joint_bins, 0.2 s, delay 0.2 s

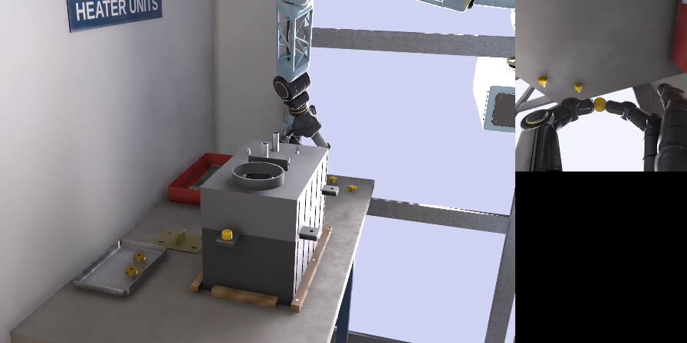R joints -1 71 -35 98 23 20 -10, 606 -397 95, -15 -41 -90, 91 -42 4, 15, tips 0 -22 158, 30 102 172, 0 16 160, -30 102 173. Torso joints 657. Base. Camera 276 1221 651, 28 -89 -35, -95 -30 2

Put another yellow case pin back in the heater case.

152 109 154 138 160 135 68 1 128 129 128 128 126 129 128 126 128 128 126 129 129 128 128 128
